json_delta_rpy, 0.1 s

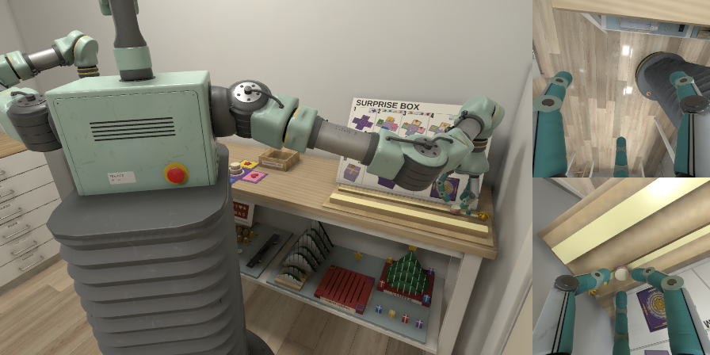R 58 -777 877, 0 0 -100, 100 -7 0, 36, tips 0 -26 147, 22 13 146, -22 13 146. L 439 265 1056, 0 0 -100, 0 -100 0, 142, tips 0 82 147, 71 -41 147, -71 -41 147. Base. Camera -653 -199 1342, 89 -6 -44, -9 -99 -4

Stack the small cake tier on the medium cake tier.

{"right": {"position": {"x": 0.1, "y": 0.2, "z": -2.3}}}
